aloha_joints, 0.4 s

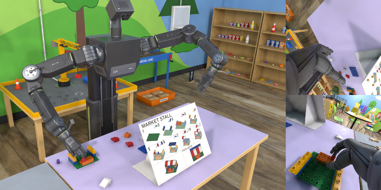R joints -60 65 17 103 126 -15 -41, 303 -416 61, 5 41 -91, 100 -5 4, 28, tips 12 19 105, 20 59 105, 6 59 103, -8 33 54, -18 32 50. L joints 122 50 -146 79 141 -81 120, 496 311 301, 2 -80 -60, 53 -50 69, 81, tips 13 10 103, 18 -89 104, 3 -90 105, -11 -90 102, -24 -88 86. Torso joints 774. Base. Camera 1355 -1003 865, -67 64 -37, 68 73 3
[2.126, 0.875, -2.543, 1.382, 2.464, -1.407, 2.096, 1.00, 0.013, 0.010, 0.103, 0.018, -0.089, 0.104, 0.003, -0.090, 0.105, -0.011, -0.090, 0.102, -0.024, -0.088, 0.086, -1.045, 1.136, 0.288, 1.789, 2.199, -0.260, -0.712, 0.34, 0.012, 0.019, 0.105, 0.020, 0.059, 0.105, 0.006, 0.059, 0.103, -0.008, 0.033, 0.054, -0.018, 0.032, 0.050, 0.774, 0.000, 0.000, 0.000]

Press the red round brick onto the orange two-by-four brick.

[2.128, 0.876, -2.543, 1.382, 2.464, -1.409, 2.096, 1.00, 0.013, 0.010, 0.103, 0.018, -0.089, 0.104, 0.003, -0.089, 0.105, -0.011, -0.090, 0.102, -0.024, -0.088, 0.086, -1.140, 1.158, 0.373, 1.830, 2.193, -0.252, -0.670, 0.35, 0.013, 0.019, 0.105, 0.020, 0.059, 0.105, 0.004, 0.061, 0.107, -0.008, 0.034, 0.055, -0.017, 0.032, 0.049, 0.774, 0.000, 0.000, 0.000]
